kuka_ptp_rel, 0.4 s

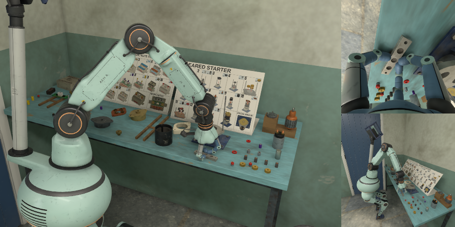R joints 57 30 107 33 34 -76, 282 -413 8, 20 -3 -98, 97 -13 20, 13, tips 0 -25 134, 6 6 133, -7 6 133. Torso joints 181. Base. Camera -866 -783 783, 81 38 -44, 43 -90 1

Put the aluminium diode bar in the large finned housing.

PTP_REL {A1 0.14, A2 -2.28, A3 0.13, A4 -1.64, A5 1.85, A6 1.87}
GRIP(0.0)
